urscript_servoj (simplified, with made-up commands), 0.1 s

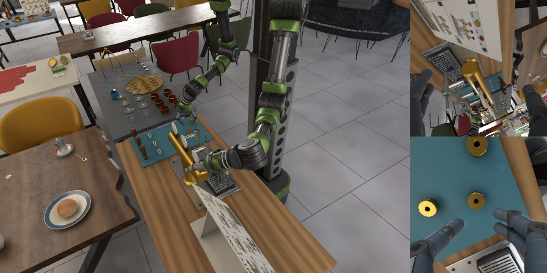R joints -17 -22 107 -31 -61 -123, 358 -182 83, -3 2 -100, -86 50 4, 42, tips 0 -30 146, 12 29 147, -12 29 146. L joints 34 22 83 65 -91 133, 583 359 293, 7 -54 -84, 83 -44 35, 126, tips 0 75 146, 12 -74 147, -12 -74 147. Torso joints 755. Base. Camera 893 893 1003, -39 -65 -66, -82 57 -8
right: servoj([-0.3030, -0.3818, 1.8697, -0.5407, -1.0713, -2.1491])
right: rq_move(170)
right: set_thumb([0.000, -0.030, 0.146])
right: set_index([0.012, 0.029, 0.147])
right: set_middle([-0.012, 0.029, 0.146])
left: servoj([0.5943, 0.3837, 1.4538, 1.1271, -1.5874, 2.3249])
left: rq_move(0)
left: set_thumb([0.000, 0.075, 0.146])
left: set_index([0.012, -0.074, 0.147])
left: set_middle([-0.012, -0.074, 0.147])
set_torso([0.755])
set_base([0.000, 0.000, 0.0000])

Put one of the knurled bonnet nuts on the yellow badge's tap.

right: servoj([-0.2682, -0.3777, 1.7692, -0.5768, -0.9913, -2.0869])
right: set_thumb([0.000, -0.030, 0.145])
right: set_index([0.012, 0.029, 0.146])
left: servoj([0.5942, 0.3841, 1.4528, 1.1269, -1.5871, 2.3246])
left: set_thumb([0.000, 0.075, 0.145])
set_base([0.000, 0.000, 0.0001])
